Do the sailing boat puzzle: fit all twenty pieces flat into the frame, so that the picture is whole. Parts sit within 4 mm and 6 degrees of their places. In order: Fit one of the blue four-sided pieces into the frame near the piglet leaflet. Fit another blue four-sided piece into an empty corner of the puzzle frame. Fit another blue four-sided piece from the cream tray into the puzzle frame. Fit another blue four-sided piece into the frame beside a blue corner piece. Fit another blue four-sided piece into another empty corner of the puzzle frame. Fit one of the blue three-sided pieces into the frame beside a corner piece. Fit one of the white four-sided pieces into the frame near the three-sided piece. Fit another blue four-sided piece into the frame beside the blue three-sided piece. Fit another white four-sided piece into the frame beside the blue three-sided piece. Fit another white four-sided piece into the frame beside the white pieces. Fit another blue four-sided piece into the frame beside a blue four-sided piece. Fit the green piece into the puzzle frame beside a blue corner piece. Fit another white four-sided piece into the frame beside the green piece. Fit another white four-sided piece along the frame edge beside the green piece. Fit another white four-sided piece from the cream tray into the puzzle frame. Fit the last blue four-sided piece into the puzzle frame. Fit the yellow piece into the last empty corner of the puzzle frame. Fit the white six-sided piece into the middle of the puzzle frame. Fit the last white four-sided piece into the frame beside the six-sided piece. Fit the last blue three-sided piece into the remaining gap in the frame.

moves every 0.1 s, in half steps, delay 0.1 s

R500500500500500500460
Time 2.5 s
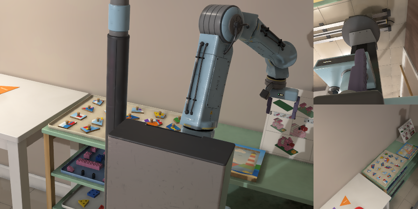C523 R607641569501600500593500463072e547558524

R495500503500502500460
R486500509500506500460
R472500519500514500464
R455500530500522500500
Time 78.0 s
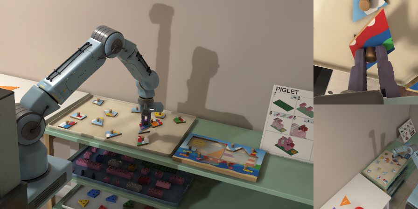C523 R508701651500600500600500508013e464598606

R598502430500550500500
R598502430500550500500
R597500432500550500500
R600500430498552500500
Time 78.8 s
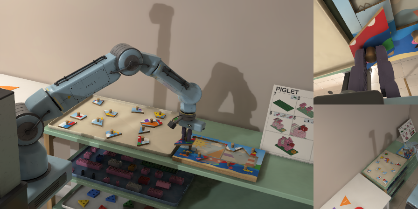C523 R548701622501600500579500439013e482612593

R591502434500548500500
R576504444500540500500
R562508453500532500500
R540512471500520500500
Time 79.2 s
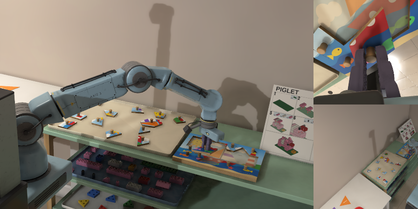C523 R565702609501600500556500417013e491626587

R524512482500512500500
R512506492498506498500
hold
R500498502500500500500
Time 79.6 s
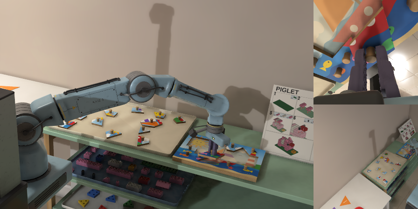C523 R569704607501600500552499414013e493630585

R500500500
hold
R500502500
R500512500
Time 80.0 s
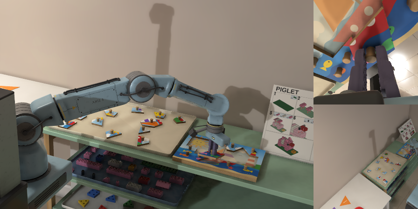C523 R569704607501600500552499414013e493630585

R500522500502500502500
R500524498
R502520498
R500514502
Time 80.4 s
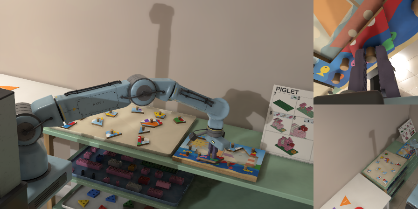C523 R569708607500600501552500414013e494634585

R500514502
R498512500
R497510495
hold
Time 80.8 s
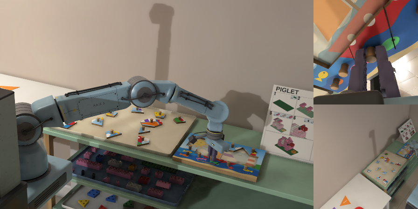C523 R568711607500600501552501414013e494635585

R498502500
R500502500
R500502500
hold
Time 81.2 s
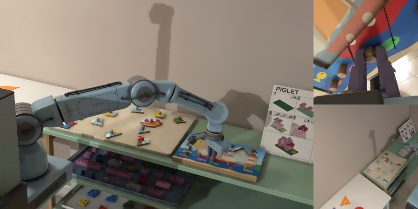C523 R568711607500600501552500414013e494635585

hold
R500502500500500500510
hold
hold
hold
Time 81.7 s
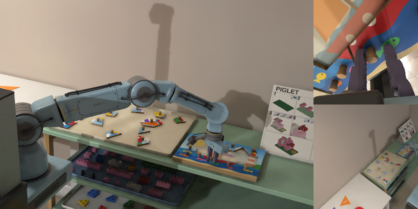C523 R568712607500600501552500414023e494635585

R500498500
R498494502
R497490504
R500484502
R496476501
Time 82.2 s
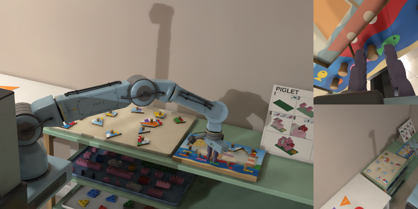C523 R568710607500600501552500414023e494633585

R487470505
R473472513
R458480518500498500500
R438490526
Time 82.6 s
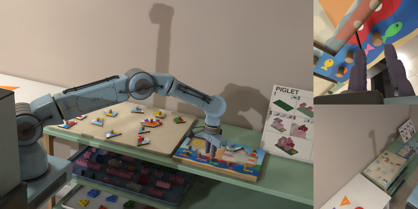C523 R564704609500600501552500414023e490623587

R420496535500498500500
R409498539498496500500
R405498538
R402500540500496502500
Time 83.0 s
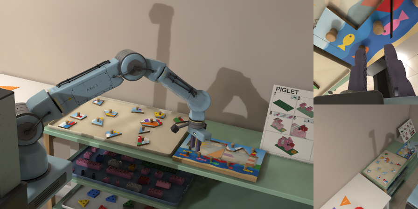C523 R546704616501600500554500416023e479608593

R404500540500496502500
R404500540500496500500
R404498540500496500500
R405498538
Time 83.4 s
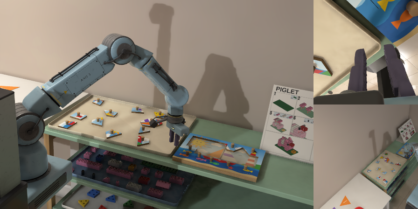C523 R525704625501600501556500417023e468597599

R407500538500496502500
R405500538
R402500540500496500500
R404500540
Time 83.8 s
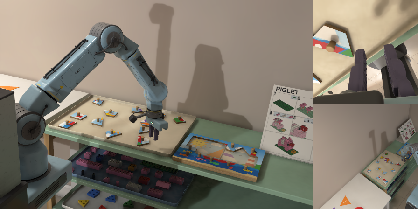C523 R504704634500600501558501418023e457591605

R407500538498496500500
R405500538
R405500538500496500500
R404500540
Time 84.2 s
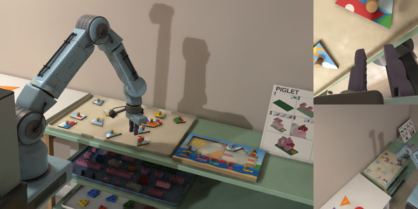C523 R480704644501600500560500420023e444587611

R407500538500496502500
R404500540
R404498540500496500500
R407500538500496500500
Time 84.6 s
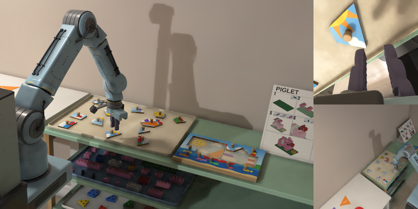C523 R461704652500600500562500421023e431585617

R405500538500496500500
R404500540
R404500540500496500500
R407502538
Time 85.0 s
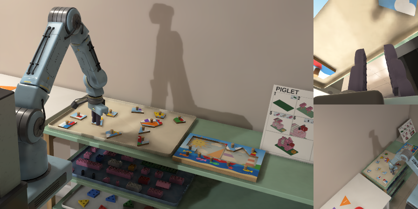C523 R440703661500600500564500423023e416585621

R407500538500496500500
R409500537
R418500535500498500500
R433502529500498500500
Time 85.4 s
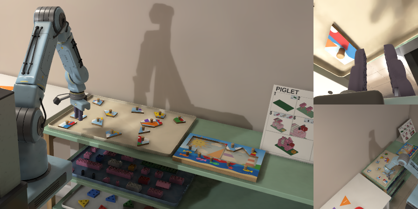C523 R420704670500600500566500425023e403587625

R447508520
R467512514500498502500
R484514507
R495510503
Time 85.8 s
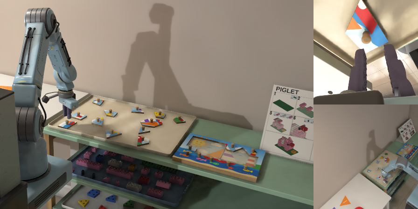C523 R410705674500600500567500426023e398589627

R500506500
R500502500
hold
hold
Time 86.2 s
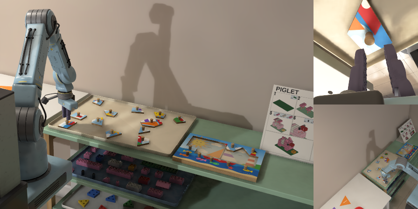C523 R409707674500600500567500426023e398590627

R503510505
R507520507
R505526505
R502528502
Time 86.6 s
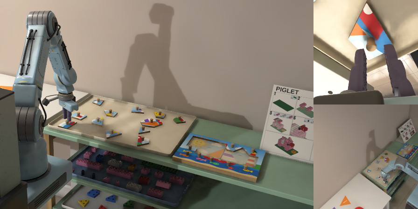C523 R410710675500600500567500426023e399592630

R500522500
R500512500
hold
R500502500
